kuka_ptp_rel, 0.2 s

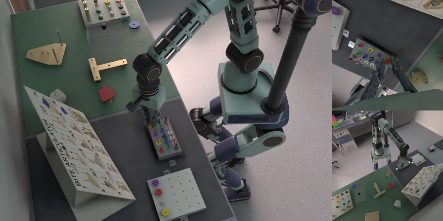R joints -28 12 7 110 -2 58 -27, 382 233 71, 0 0 -100, 89 -46 0, 20. Torso joints 238. Base. Camera 325 976 1138, 0 -60 -80, -100 1 -1

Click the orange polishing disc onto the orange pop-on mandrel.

PTP_REL {A1 0.20, A2 0.27, A3 -0.01, A4 -0.30, A5 0.32, A6 0.44, A7 -0.36}
GRIP(12.0)
